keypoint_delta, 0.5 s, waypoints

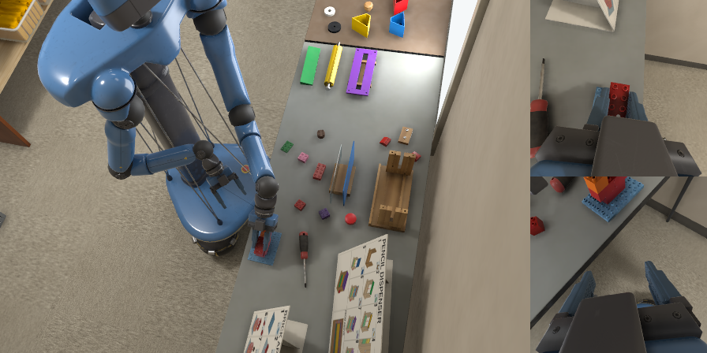R -341 1732 778, 39 73 -56, -82 0 -57, 82. L -232 1693 573, -20 71 -68, -96 0 29, 30. Base. Camera 1779, -11 89 44, 99 13 0

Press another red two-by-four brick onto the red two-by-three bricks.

R500500500 L502516506529500491471500509 B500500500
